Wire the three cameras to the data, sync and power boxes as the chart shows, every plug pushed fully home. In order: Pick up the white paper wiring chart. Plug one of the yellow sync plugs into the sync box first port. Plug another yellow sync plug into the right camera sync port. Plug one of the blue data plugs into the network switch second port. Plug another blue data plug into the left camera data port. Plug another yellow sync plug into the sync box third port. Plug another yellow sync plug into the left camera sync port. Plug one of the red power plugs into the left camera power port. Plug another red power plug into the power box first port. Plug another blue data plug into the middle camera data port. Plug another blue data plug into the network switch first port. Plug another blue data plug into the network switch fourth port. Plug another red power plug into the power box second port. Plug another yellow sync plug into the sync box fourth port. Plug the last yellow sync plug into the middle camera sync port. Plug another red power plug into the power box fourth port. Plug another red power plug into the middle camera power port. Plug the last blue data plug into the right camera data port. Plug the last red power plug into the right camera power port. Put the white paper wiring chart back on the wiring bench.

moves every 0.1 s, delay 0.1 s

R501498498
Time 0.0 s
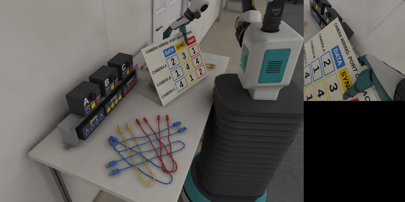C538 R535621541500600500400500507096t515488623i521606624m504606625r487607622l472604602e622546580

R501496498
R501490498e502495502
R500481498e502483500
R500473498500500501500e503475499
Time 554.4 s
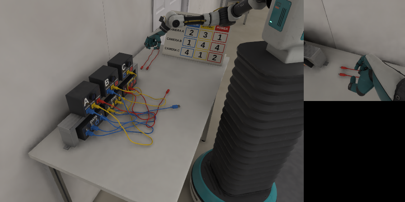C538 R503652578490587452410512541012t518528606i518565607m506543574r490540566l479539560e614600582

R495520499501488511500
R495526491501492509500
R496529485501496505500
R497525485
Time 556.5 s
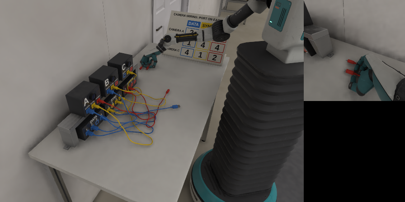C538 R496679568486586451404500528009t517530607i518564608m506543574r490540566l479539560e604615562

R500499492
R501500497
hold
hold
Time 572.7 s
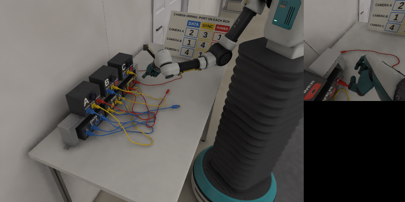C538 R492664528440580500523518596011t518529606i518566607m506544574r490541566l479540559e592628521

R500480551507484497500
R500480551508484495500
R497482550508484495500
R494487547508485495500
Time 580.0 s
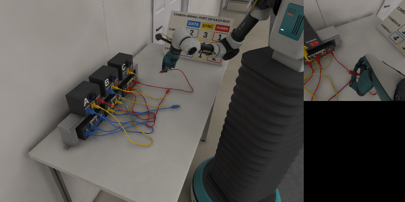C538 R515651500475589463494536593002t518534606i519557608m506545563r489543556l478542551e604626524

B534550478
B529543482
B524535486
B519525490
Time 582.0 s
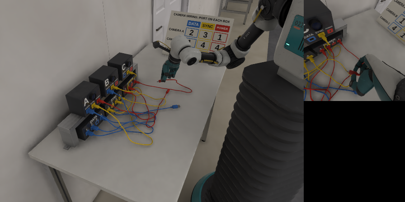C538 R514650484470589465501537593002t518534606i519557608m506545563r489543556l478542551e604625501

R481496486499515508500
R479495483499517508500
R478494482499518508500
R478493481499519508500
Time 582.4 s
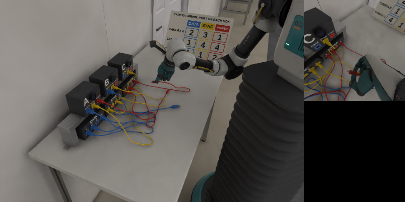C538 R505648478454584472517540590002t518534606i519557608m506545563r489543556l478542551e598630483

R478492481498520508500
R477490479498520508500
R475488477499518509500
R473489478504513508500
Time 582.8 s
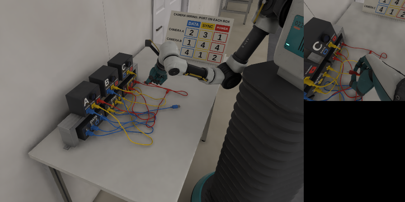C538 R494644470439578484535544582002t518534606i519557608m506545563r489543556l478542551e589630465

R473493485511506506500
R475497492515500501500
R477501499514498493500t502506498i501494496
R476505505510498490500t502505499i501495497
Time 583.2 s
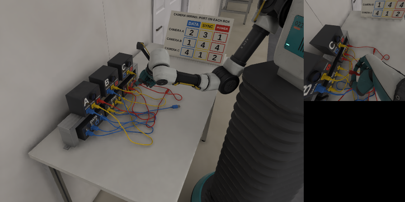C538 R483643467438579499538531587002t518534606i519557608m506545563r489543556l478542551e580625454

R474509509505499492500
R475511511502500496500t501505498
R478509510t501507497i501494497
R485506508t501508496i501493496
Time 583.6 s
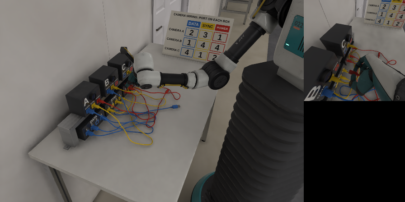C538 R472647471445583503540523589002t519534607i519557608m506545563r489543556l478542551e570619455

Rt501509496i501492495
Rt502508496
Rt501504498i500495497
hold
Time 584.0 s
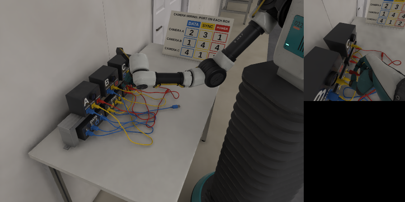C538 R470648472445583503540524589002t519534606i519557608m506545563r489543556l478542551e568618455

R502499500
Ri501496498
hold
hold
hold
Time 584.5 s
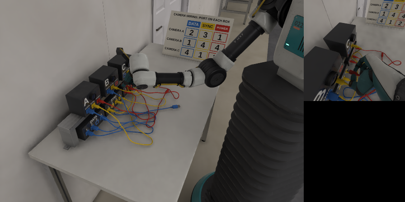C538 R470648472445583503540524589002t519534606i519557608m506545563r489543556l478542551e568618455

hold
hold
hold
hold
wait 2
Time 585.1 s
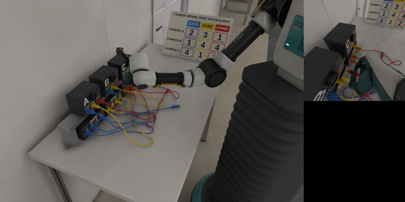C538 R470648472445583503540524589002t519534606i519557608m506545563r489543556l478542551e568618455

R498500502499498497500
R495500504497497495500
R493499505498497495500
R495499504499499498500
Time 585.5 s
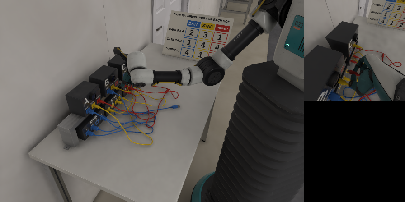C538 R468649473449586499538524589002t519534606i519557608m506545563r489543556l478542551e565615457

R496499502
R498498502
R499498501
R499499502
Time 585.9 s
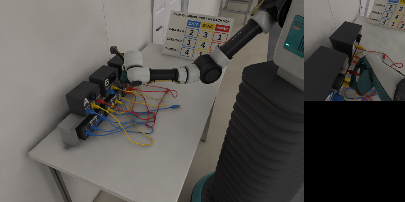C538 R466649474449586499538524589002t519534606i519557608m506545563r489543556l478542551e563614457

R499499502
R499499502
R500498501
Rt501506497i501494497
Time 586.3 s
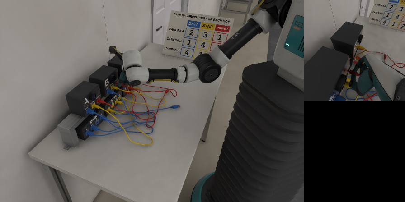C538 R465649474449586499538524589002t518534606i519557608m506545563r489543556l478542551e562613457

Rt501507497i501493497
Rt501508497i501492496
Rt501509496i501491495
Rt502512494i503488493
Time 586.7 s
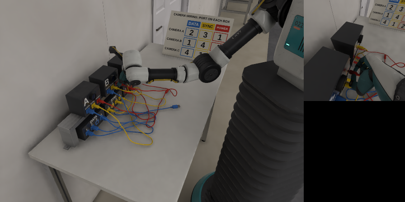C538 R465649474449586499538524589002t518535606i518557608m506545563r489543556l478542551e562613457

R501498500t503519489i504482488m500500501r500500501
R500498501t503521487i505480486
R499498501t503522486
R498498501t503522487i505479485m500500499r500501499
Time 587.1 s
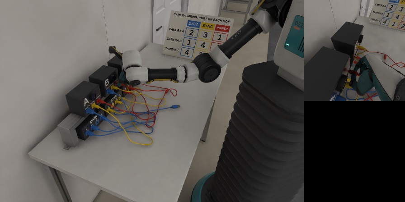C538 R465649475449586499539524589001t518535606i518557608m506545564r490543557l478542551e562613457

R498498501
R497497502
R497497502
R496497502
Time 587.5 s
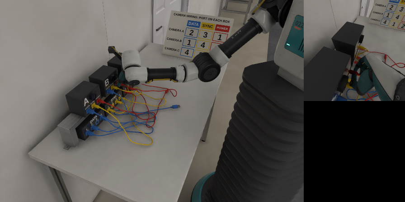C538 R464649475450586499539524589000t517536606i518557608m506545563r490543556l478542551e561612457

R496497502
R495497503
R496497502
R496497502
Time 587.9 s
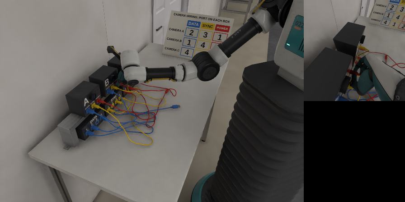C538 R463649475450586499539524589000t517536606i518557608m506545563r490543556l478542551e560611457

hold
hold
R499498501
R501498501t504516491i504483489
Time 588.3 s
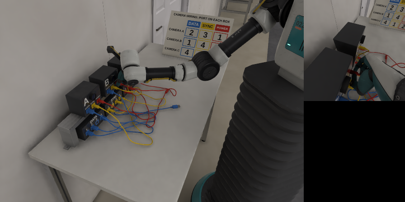C538 R463649475449586499539524589000t517536606i518557608m506545563r490543556l478542551e560611457

R502498501t501506498i501493497
Rt500499500i500501500
Rt500497501i500503500
Rt500495501i499505500
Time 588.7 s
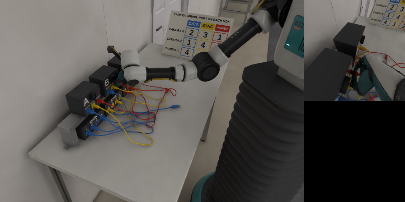C538 R463649475449586499538524589004t516533607i518559608m506545563r490543556l478542551e560611457

hold
Rt500497500
Ri500501500
R504498499t500499499
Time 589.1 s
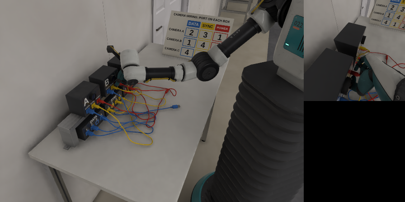C538 R463648476449586499538524589009t516530607i518563608m506545563r490543556l478542551e560611457

R506494499t500500499
R509489499t500501499i500501500m500500501r500500501
R516484498m500499505r500500503l501498503
R523482495t501501500m500499506r500498505l501498505
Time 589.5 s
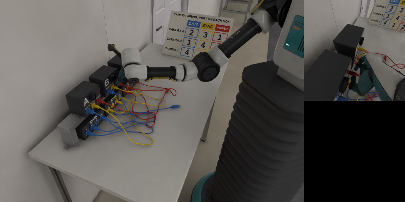C538 R466644475449586499538524589009t517530606i518563608m506544566r490543558l479540553e562613458

R526485493m500500506r500496505l500499504
R524491493i500500499m500500506r500498505l500499502
R516496495m500499505r500499505l500500502
R508498497r500501503
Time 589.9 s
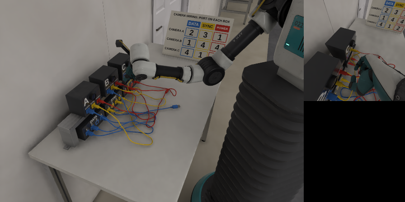C538 R474641473449586499538524589008t517531606i518564608m506544572r490540564l478539556e568618457

Rm500500502r500500502l500500502
Rr500500501l500500502
hold
Rl501500502
hold
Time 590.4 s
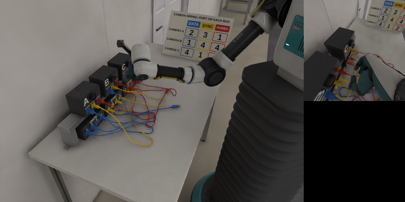C538 R474641472449586499538524589008t517531606i518564608m506544574r490540566l479539560e568618457

hold
hold
R503500500
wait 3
R509498497503497499500
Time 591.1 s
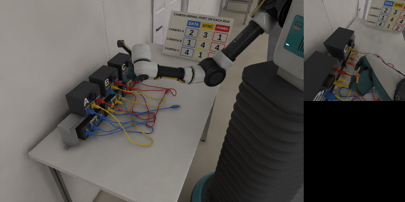C538 R474641472449586499538524589008t517531606i518564608m506544574r490540566l479539560e568618457

R515497494505493497500
R522496490508490495500
R525494489509488495500
R527493487509487494500
